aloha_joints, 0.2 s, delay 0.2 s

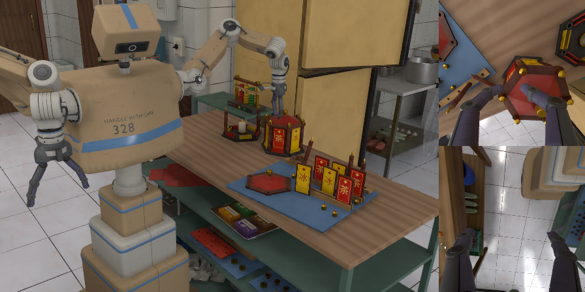R joints -9 138 21 128 -59 38 63, 290 -372 243, 0 0 -100, 0 100 0, 126, tips 0 -74 146, 0 74 147. L joints 24 129 -50 93 -63 33 47, 143 678 196, 1 3 -100, -86 51 1, 29, tips 0 23 146, 0 -23 147. Torso joints 430. Base. Camera 1302 -742 790, -68 63 -38, 68 74 1
[0.412, 2.248, -0.867, 1.623, -1.108, 0.574, 0.823, 0.23, 0.000, 0.023, 0.146, 0.000, -0.023, 0.147, -0.150, 2.409, 0.374, 2.238, -1.038, 0.658, 1.101, 1.00, 0.000, -0.074, 0.146, 0.000, 0.074, 0.147, 0.430, 0.000, 0.000, 0.000]

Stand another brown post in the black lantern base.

[-0.016, 2.168, -0.428, 1.451, -1.113, 0.610, 0.877, 0.23, 0.000, 0.023, 0.146, 0.000, -0.023, 0.147, -0.148, 2.407, 0.374, 2.238, -1.038, 0.659, 1.101, 1.00, 0.000, -0.074, 0.146, 0.000, 0.074, 0.147, 0.430, 0.000, 0.000, 0.000]
